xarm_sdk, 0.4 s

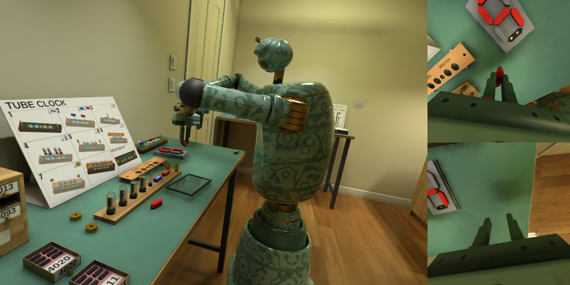R 453 -263 123, 1 1 -100, -6 -100 -1, 34. L 478 13 102, 0 0 -100, -86 -50 0, 13. Base. Camera 287 1031 365, 6 -97 -24, -99 -9 11
right.set_servo_cartesian([452.8, -263.3, 122.7, -179.6, -0.4, -3.7])
right.set_gripper_position(262)
left.set_servo_cartesian([477.5, 13.2, 102.0, -180.0, -0.1, -59.7])
left.set_gripper_position(99)
base.move(0.0, 0.0, 0.0)

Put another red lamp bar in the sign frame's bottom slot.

right.set_servo_cartesian([452.7, -263.2, 122.7, -179.6, -0.4, -3.7])
left.set_servo_cartesian([498.7, -55.1, 90.3, -180.0, -0.3, -77.0])
left.set_gripper_position(61)
base.move(0.0, -0.1, 0.0)
